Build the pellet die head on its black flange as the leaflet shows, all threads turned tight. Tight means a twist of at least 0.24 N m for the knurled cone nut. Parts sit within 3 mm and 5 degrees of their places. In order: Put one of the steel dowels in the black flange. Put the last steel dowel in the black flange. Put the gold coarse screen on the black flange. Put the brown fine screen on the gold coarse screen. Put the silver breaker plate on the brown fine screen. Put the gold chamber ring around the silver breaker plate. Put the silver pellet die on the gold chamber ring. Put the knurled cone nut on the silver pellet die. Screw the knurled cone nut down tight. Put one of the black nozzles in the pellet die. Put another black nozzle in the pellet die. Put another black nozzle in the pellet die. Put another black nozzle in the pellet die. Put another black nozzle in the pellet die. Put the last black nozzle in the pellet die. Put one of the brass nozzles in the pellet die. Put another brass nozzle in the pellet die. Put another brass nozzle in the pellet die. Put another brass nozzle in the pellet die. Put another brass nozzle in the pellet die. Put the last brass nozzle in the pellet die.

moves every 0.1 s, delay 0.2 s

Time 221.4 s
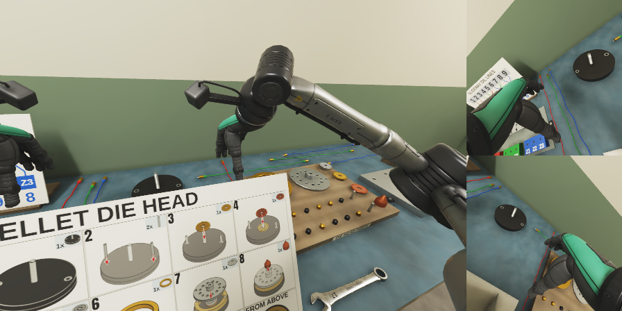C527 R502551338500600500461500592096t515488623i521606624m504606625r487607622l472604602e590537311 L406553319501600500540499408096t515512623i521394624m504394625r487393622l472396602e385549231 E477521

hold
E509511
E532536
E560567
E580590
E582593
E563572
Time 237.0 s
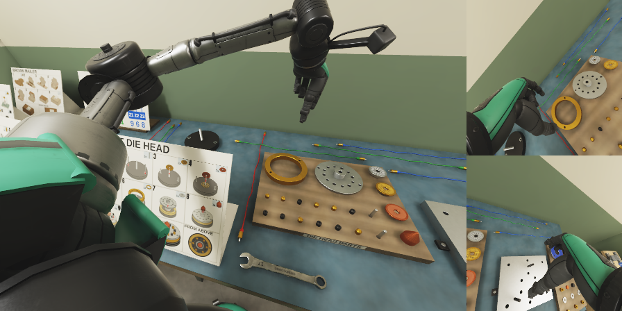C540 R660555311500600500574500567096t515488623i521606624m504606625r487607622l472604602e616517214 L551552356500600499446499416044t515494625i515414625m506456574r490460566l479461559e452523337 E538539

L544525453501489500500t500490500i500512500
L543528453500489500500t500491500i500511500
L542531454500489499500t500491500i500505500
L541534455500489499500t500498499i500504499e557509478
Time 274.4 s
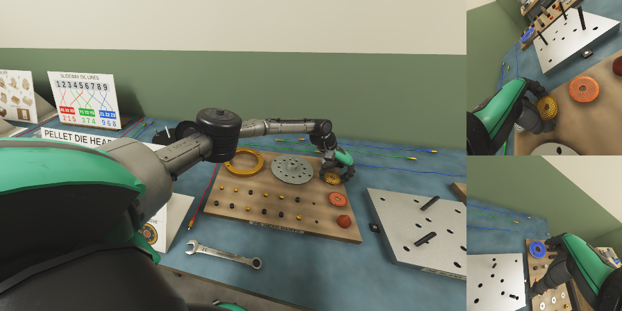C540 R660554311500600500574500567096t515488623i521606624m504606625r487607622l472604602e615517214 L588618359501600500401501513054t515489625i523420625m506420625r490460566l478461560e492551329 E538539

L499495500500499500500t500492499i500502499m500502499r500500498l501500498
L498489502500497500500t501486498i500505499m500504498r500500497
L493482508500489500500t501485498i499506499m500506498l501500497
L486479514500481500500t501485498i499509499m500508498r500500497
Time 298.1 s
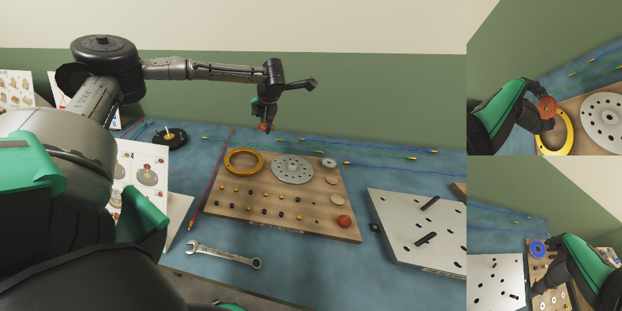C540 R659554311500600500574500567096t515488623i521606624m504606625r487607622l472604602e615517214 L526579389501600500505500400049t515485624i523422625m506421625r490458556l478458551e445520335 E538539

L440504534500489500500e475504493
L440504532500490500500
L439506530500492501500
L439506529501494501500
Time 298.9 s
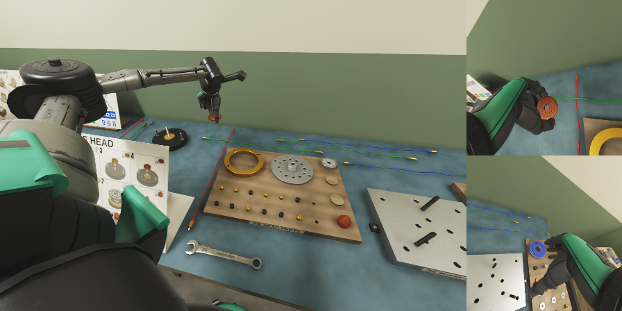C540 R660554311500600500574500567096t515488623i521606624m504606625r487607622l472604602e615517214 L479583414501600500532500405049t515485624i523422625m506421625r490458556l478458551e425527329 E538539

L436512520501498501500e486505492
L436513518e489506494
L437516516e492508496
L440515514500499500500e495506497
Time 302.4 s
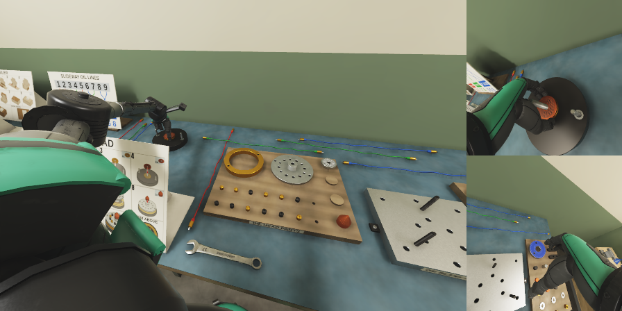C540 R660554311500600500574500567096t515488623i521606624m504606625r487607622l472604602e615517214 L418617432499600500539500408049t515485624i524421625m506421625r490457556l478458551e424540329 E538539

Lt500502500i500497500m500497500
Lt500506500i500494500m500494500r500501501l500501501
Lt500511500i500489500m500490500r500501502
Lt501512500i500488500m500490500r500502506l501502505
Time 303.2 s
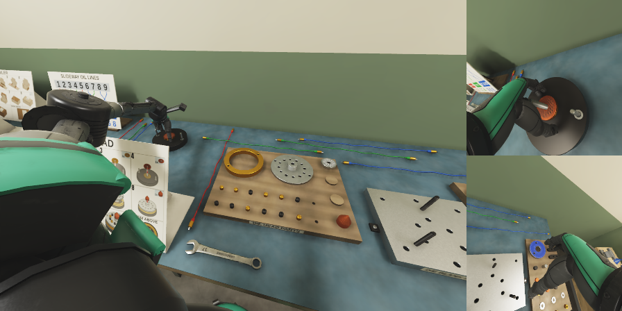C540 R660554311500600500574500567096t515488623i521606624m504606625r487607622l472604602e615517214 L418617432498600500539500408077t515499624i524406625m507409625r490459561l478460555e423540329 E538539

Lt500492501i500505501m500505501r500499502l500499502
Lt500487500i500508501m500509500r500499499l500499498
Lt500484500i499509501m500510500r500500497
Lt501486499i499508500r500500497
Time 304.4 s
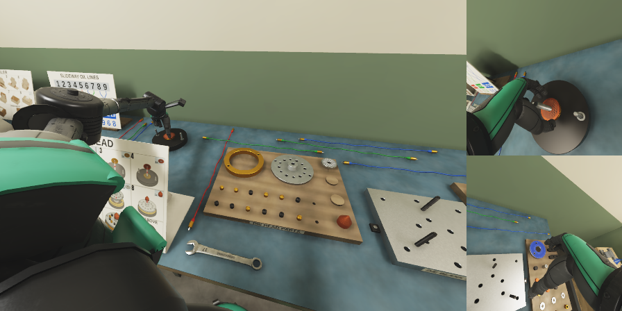C540 R660554311500600500574500567096t515488623i521606624m504606625r487607622l472604602e615517213 L418611431499600499539500408056t515488624i524416626m506418626r490459561l478460555e422538328 E538539

L509471499500502500500r500500502
L520481498500504500500r500500502l500500502
L536489496500507500500r500500502
L550493494500510500500l501500501
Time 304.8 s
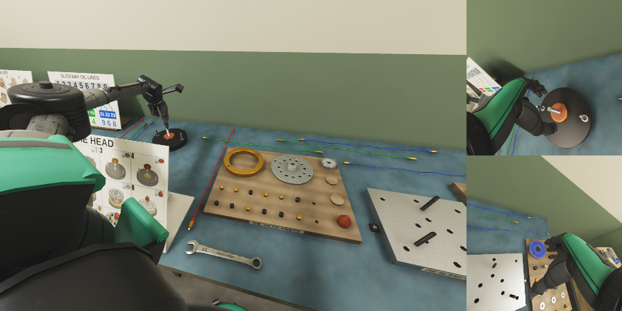C540 R660554311500600500574500567096t515488623i521606624m504606625r487607622l472604602e615517214 L420597431499600499537500407069t515495624i524411626m507411626r490460564l478460558e418535325 E538539

L560498491500512500500l501501501
L567500489499513500500e507495504
L569501487499513499500e511494507
L570501487500513499500
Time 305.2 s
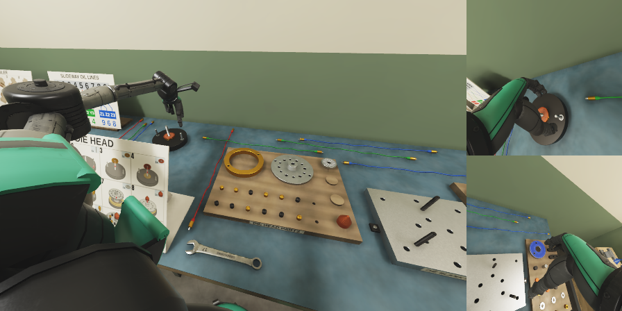C540 R660554311500600500574500567096t515488623i521606624m504606625r487607622l472604602e615517214 L441595429498600500523500403070t515496624i524411626m507410626r490460566l479461560e417534325 E538539

L569503485500514499500
L569504484500514499500
L568504483500514499500
L568504482500513499500e525494512
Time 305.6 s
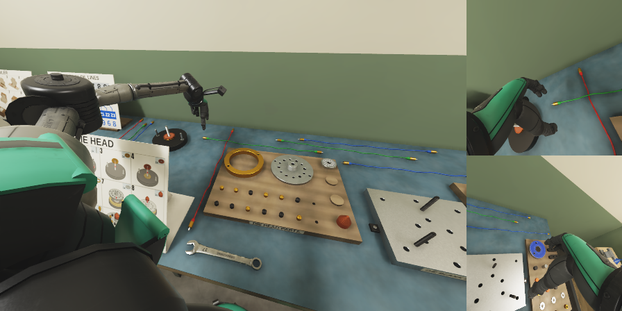C540 R660554311500600500574500567096t515488623i521606624m504606625r487607622l472604602e615517214 L466596424498600500507500400070t515496624i524411626m507410626r490460566l479461560e423532329 E538539

L567504481500513500500
L567503481500514500500
L567505479499514499500
L566506478500514499500
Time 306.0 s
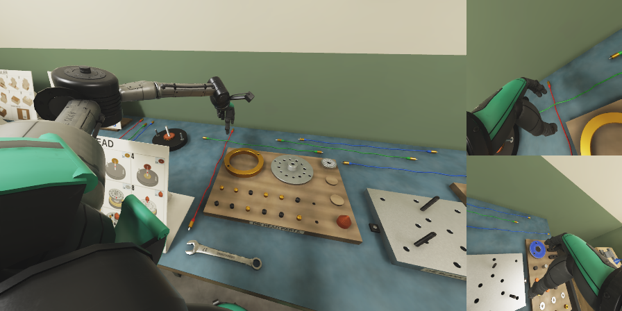C540 R660554311500600500574500567096t515488623i521606624m504606625r487607622l472604602e615517214 L497597416499600500486500401070t515496624i524411626m507410626r490460566l479461560e432531333 E538539

L566506478500513499500e537499508
L566506477500513499500
L566506477500513499500
L565507475500514499500
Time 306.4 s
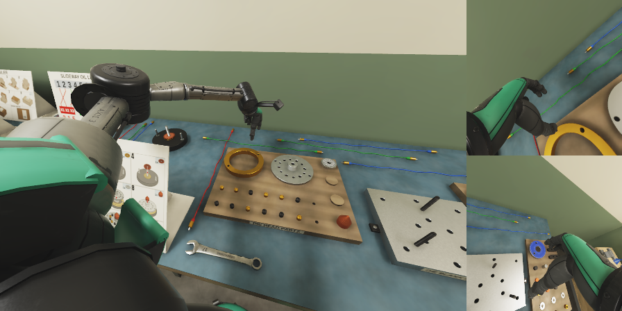C540 R660554311500600500574500567096t515488623i521606624m504606625r487607622l472604602e616517214 L525600408499600500467500406070t515496624i524411626m507410626r490460566l479461560e446531337 E538539

L564507474500514500500e543505499
L564507474500513500500e547505496
L564509473500513499500e547508493
L563510472500513499500e546512489
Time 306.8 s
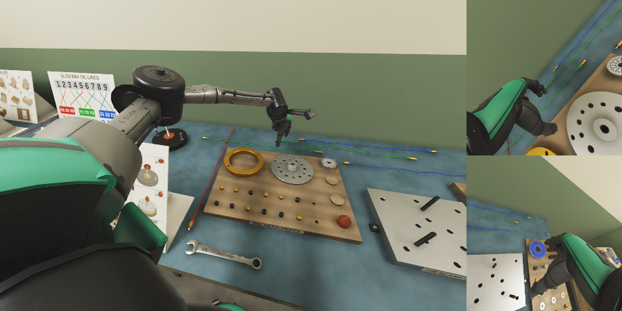C540 R660554311500600500574500567096t515488623i521606624m504606625r487607622l472604602e615517214 L548602399500600500451500413070t515496624i524411626m507410626r490460566l479461560e463533338 E538539

L561510471501513499500e547514486
L558509472501512499500e546515482
L548510475500510499500e541516481
L538511479500508499500e534515481
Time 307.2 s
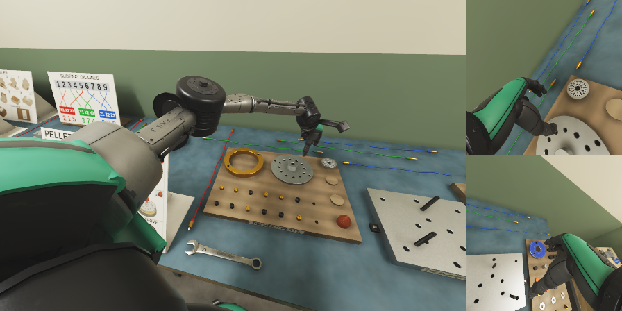C540 R660554311500600500574500567096t515488623i521606624m504606625r487607622l472604602e615517214 L577607386500600500434500425070t515496624i524411626m507410626r490460566l479461560e483538334 E538539

L525509486500506500500
L516509491501504500500
L507505497
L502502499
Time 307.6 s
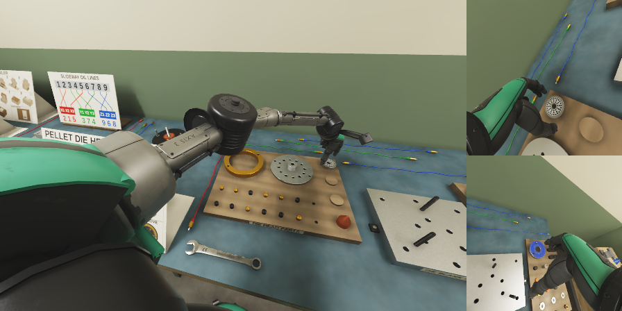C540 R660555311500600500574500567096t515488623i521606624m504606625r487607622l472604602e615517214 L590611379500600499427500432070t515496624i524411626m507410626r490460566l479461560e498544326 E538539

hold
hold
L500508499t500497500i500502500m500503500
L500516498501499499500t500495500i500504500m500505500
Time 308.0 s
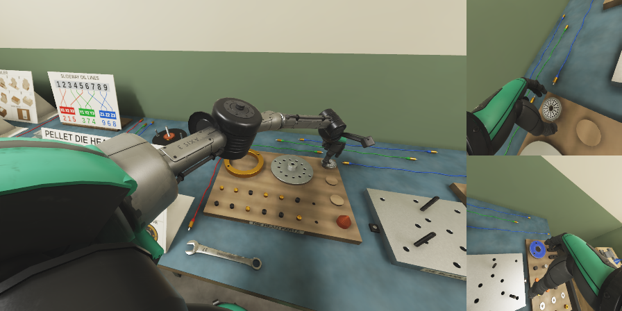C540 R660555311500600500574500567096t515488623i521606624m504606625r487607622l472604602e615517214 L592612378500600500426500433070t515496624i524411626m507410626r490460566l479461560e500545325 E538539

L500516498t500495500
L499508500t500495500i500504500m500505500
L499503500t500495500i500504500m500505500
Lt500496500i500504500m500505500
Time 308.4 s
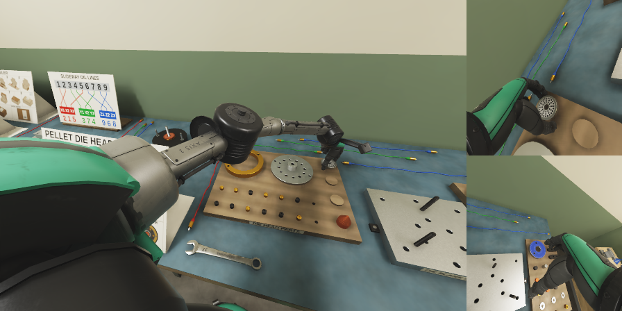C540 R660555311500600500574500567096t515488623i521606624m504606625r487607622l472604602e615517214 L592617378501600501427502432061t515491624i524415626m506415626r490460566l479461560e500547324 E538539

Lt500496500i500505500m500506500
Lt500496500i500505500m500506500
Lt500501500i500505500m500500499
Lt500497500i500501500m500502499
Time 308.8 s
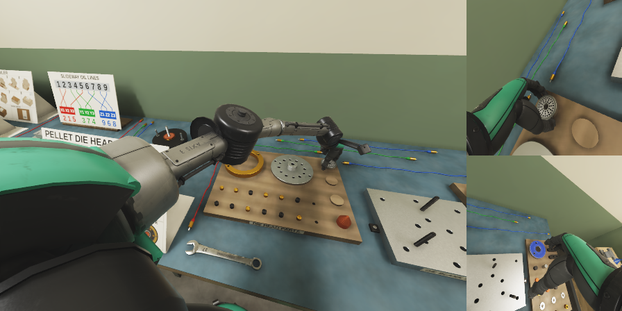C540 R660555311500600500574500567096t515488623i521606624m504606625r487607622l472604602e615517214 L592618378501600501427502432051t515487624i524420626m506421626r490460566l479461560e501548324 E538539

Lt500490499i499503499m500505498r500500498l500499498
Lt501482498i499506499m500508499r500500497l501500497
L500499500t501482497i499508499m500509498l501500497
L499494500t501482497i499509499m500510498r500500497l501500497
L497488501500498500500r500500497
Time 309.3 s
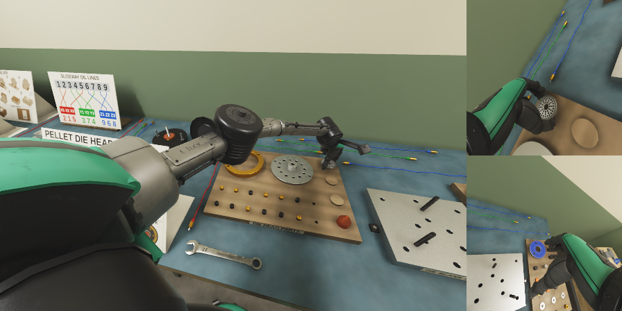C540 R660555311500600500574500567096t515488623i521606624m504606625r487607622l472604602e615517214 L592618378501600501427502432049t515486624i524422625m506422625r490460564l479461558e501548324 E538539

L487482504500490500500i499510499l500500498
L475479507500481500500r500500497l500500498
L460478512500471500500e472471519
L449480515500465500500i499509499r500499497l500499498e470470516
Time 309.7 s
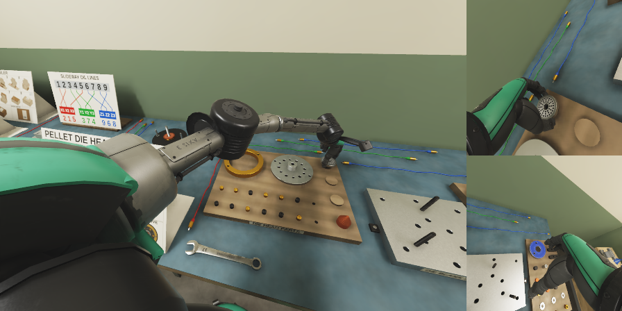C540 R660555311500600500574500567096t515488623i521606624m504606625r487607622l472604602e615517214 L591615378501600501428502430048t515485624i524422625m506422625r490460561l479461555e498545326 E538539

L440483519500463500500e466475514
L436484520500464500500e466480512
L434488520499467500500r499499499l500499499e466487511
L434488520499470500500e466489509
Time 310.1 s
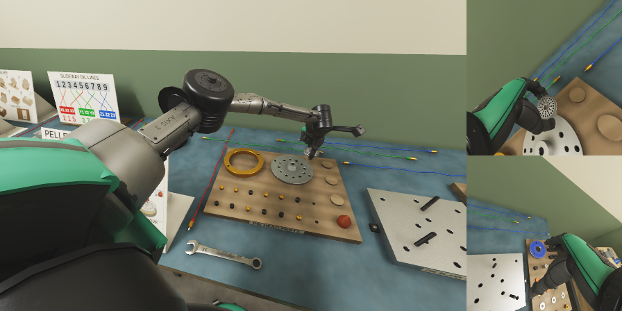C540 R660554311500600500574500567096t515488623i521606624m504606625r487607622l472604602e615517214 L572606384501600502468502405048t515486624i524422626m507423625r490459558l479460553e485533333 E538539

L434490521499474501500e465492507
L434489521500477501500r500499499l500499499e463493505
L433492520500480501500e460495503
L434491520500483501500e460495501
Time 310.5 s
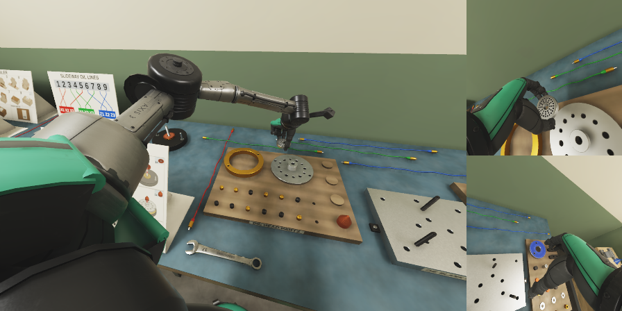C540 R660554311500600500574500567096t515488623i521606624m504606625r487607622l472604602e615517213 L545601392501600502510502401048t515486624i524422626m507423625r490459557l478459552e470528337 E538539

L434493520499486501500e460496499
L434493521499488500500e459496497
L434494520500490500500
L434494520500491500500
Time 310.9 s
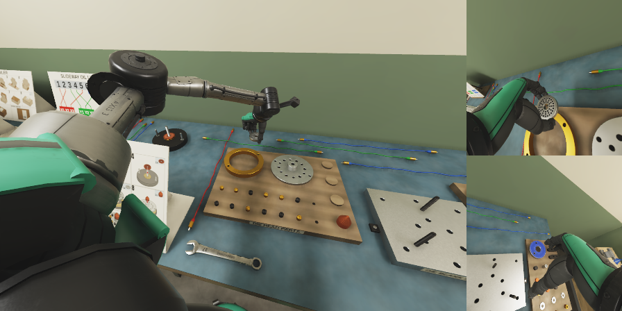C540 R660554311500600500574500567096t515488623i521606624m504606625r487607622l472604602e615517214 L518599400500600502535502406048t515486624i524422626m507423625r490458556l478458551e454526337 E538539

L435495520500493501500
L435495520500494501500
L435496520500495501500
L435496520500496500500
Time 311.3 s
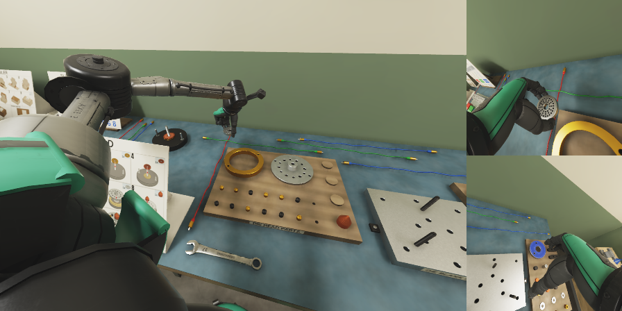C540 R660554311500600500574500567096t515488623i521606624m504606625r487607622l472604602e615517214 L494597407501600502545501411048t515486624i524422626m507423625r490458556l478458551e437527334 E538539

L434497520500497500500
L434497521500498500500
L434498520500498500500
L435499520
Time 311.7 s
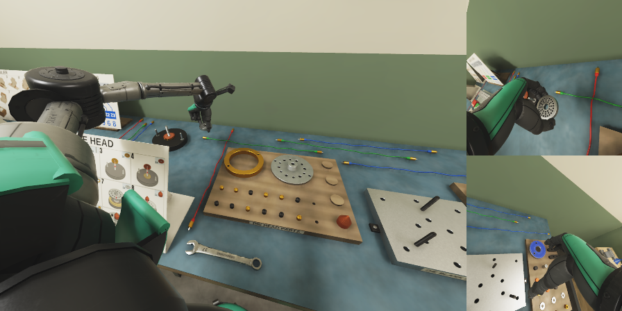C540 R660554311500600500574500567096t515488623i521606624m504606625r487607622l472604602e615517213 L468596416500600501551501414048t515486624i524422626m507423625r490458556l478458551e424530329 E538539

L436501519501499501500
L440501519501499501500
L448502516
L459503513
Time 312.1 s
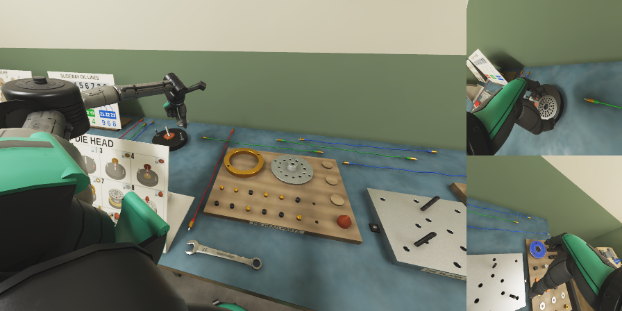C540 R660554311500600500574500567096t515488623i521606624m504606625r487607622l472604602e616517214 L438596425500600501553501415048t515486624i524422626m507423625r490458556l478458551e417533325 E538539

L472505509
L483506505
L492504502
hold
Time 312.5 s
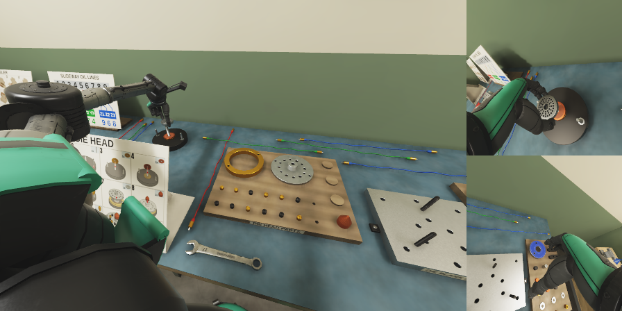C540 R660554311500600500574500567096t515488623i521606624m504606625r487607622l472604602e616517213 L420597430500600501553501416048t515486624i524422626m507423625r490458556l478458551e418534325 E538539

hold
hold
hold
L499504501498500499500
L499509501496500498500e511499507
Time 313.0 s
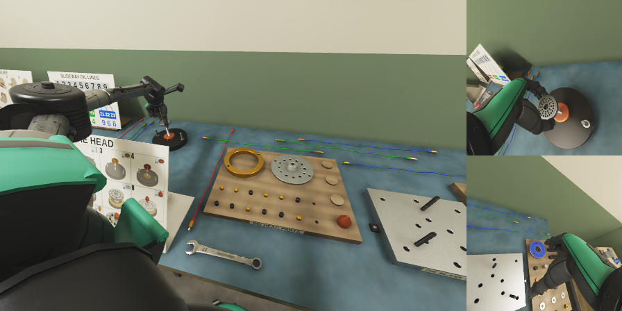C540 R660554311500600500574500567096t515488623i521606624m504606625r487607622l472604602e615517214 L418599431500600502553502416048t515486624i524422626m507423625r490458556l478458551e418535326 E538539

L499512501e511499508
L500510501e506501504
L499507499
hold
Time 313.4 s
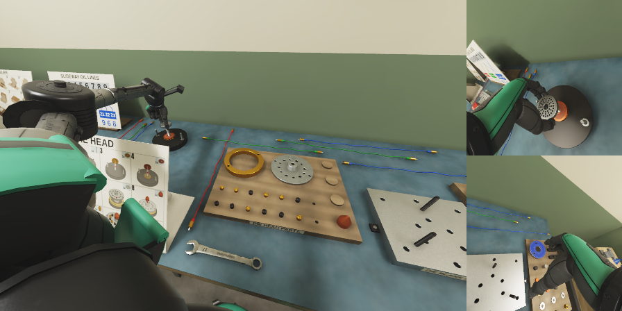C540 R660554311500600500574500567096t515488623i521606624m504606625r487607622l472604602e616517214 L417601431502600498553498416048t515486624i524422626m507423625r490458556l478458551e421535328 E538539

hold
hold
L501507500
L501517500
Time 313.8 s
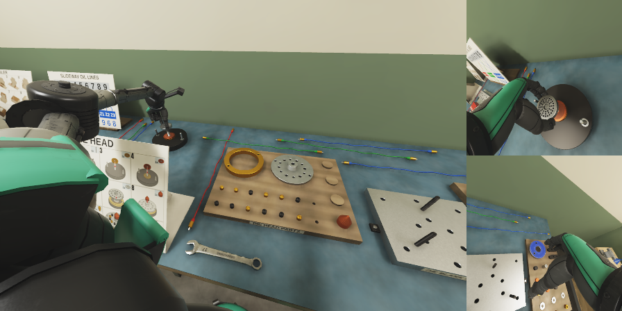C540 R660554311500600500574500567096t515488623i521606624m504606625r487607622l472604602e615517213 L417604431502600498553498416048t515485624i524422626m507423625r490458556l478458551e421535328 E538539

L500523500
L500523499
L500518499
L500513499
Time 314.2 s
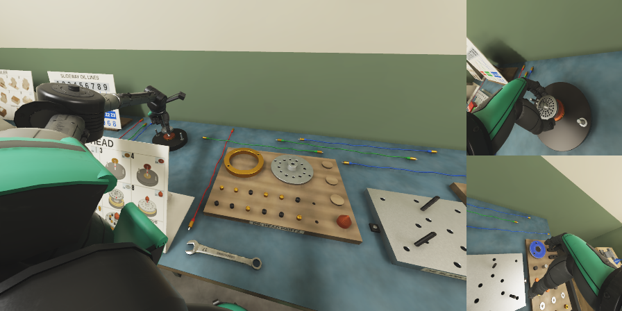C540 R660554311500600500574500567096t515488623i521606624m504606625r487607622l472604602e615517214 L417610431501600498553498416048t515485624i524422626m507423625r490458556l478458551e423537329 E538539

L500506499
hold
hold
L500500500499501499500
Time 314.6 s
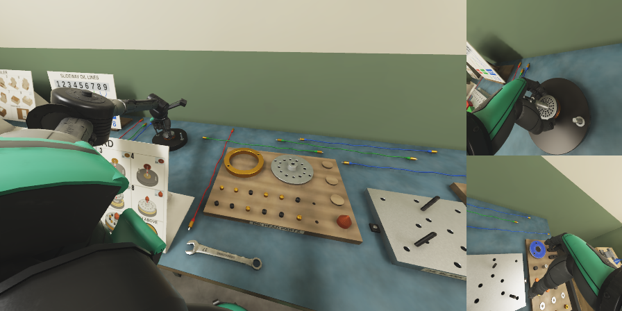C540 R660554311500600500574500567096t515488623i521606624m504606625r487607622l472604602e615517214 L417615431501600499554498416048t515485624i524422626m507423625r490458556l478458551e425540330 E538539

hold
L500500499500500500500
hold
hold
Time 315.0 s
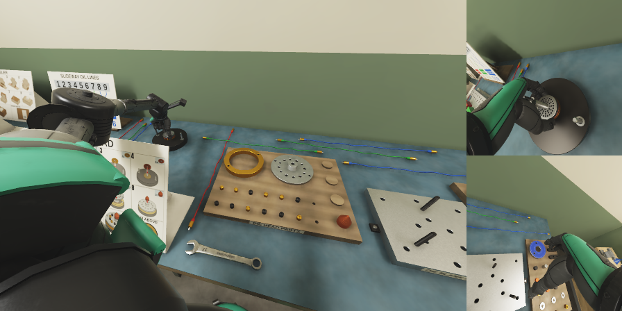C540 R660554311500600500574500567096t515488623i521606624m504606625r487607622l472604602e615517214 L417615431502600498553497415048t515485624i524422626m507423625r490458556l478458551e425540330 E538539

hold
Rr500499500
Ri501500500m501500500r500480501l501492504
Ri502500500r501448487l503463506
Ri502500500m502500500r502438457l507439486
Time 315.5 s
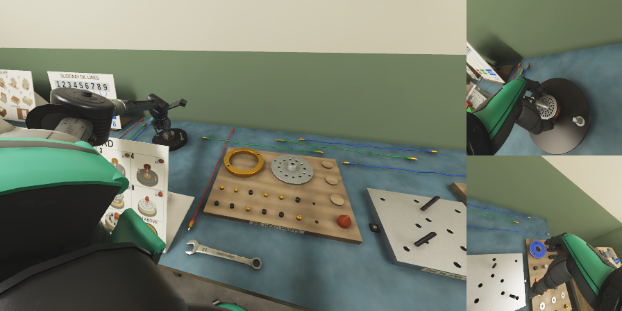C540 R660554311500600500574500567096t515488623i521606624m504606625r487605622l472604602e615517214 L417615431502600499553498415048t515485624i524422626m507423625r490458556l478458551e425540330 E538539

Rr502459447l506447460
Rl505474456
Rr501499488l501497474
Rr500500498l500500492
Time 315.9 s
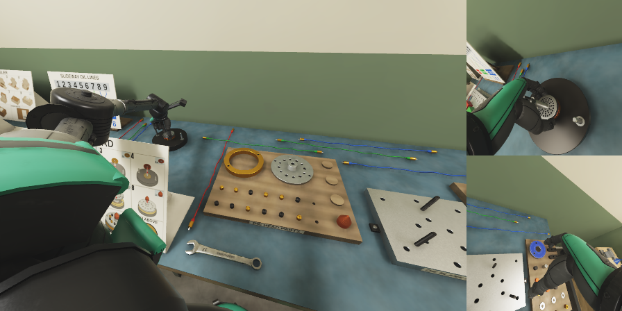C540 R660554311500600500574500567096t515488623i523606624m506606625r489541583l478543589e615517214 L417615431502600499553498415048t515485624i524422626m507423625r490458556l478458551e425540330 E538539

Rt500502501i500494501m500497500r500500497l500500495 Lt500487498i500507499m499508498r500499500
Rt500508501i500489501m500492500l500500496 L500500500t500496500i500502500m500503500
Rt500511501i501486501m500488500 Lt500501500i500499500m500499500r500501500
Rt500512501i501488500m500488500r500500499 Lt500501500r500501500
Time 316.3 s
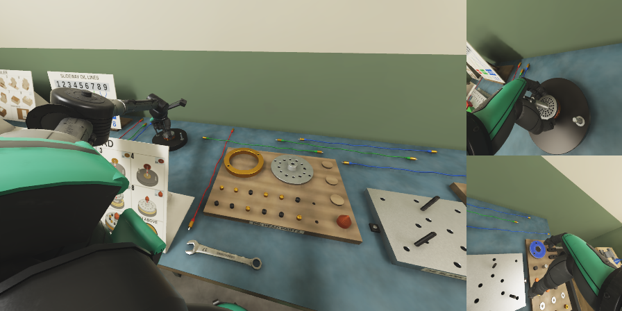C540 R660554311500600500574500567096t515489623i523601625m506605625r490540568l479539561e615517214 L417615431502600499553498415048t515485624i524422626m506423625r490457556l478458551e425540330 E538539

Rt500512500i500489500m500488500 Lt500501500i500498500m500498500
Rt500512500i500489500m500488500 Lt500502500i500497500m500498500
Rt500512500i500488500m500488500 Lt500505500i500494500m500493500r500500501l500501501
Rt500512500i500489500m500488500 Lt500508500i500491500m500490500r500502503
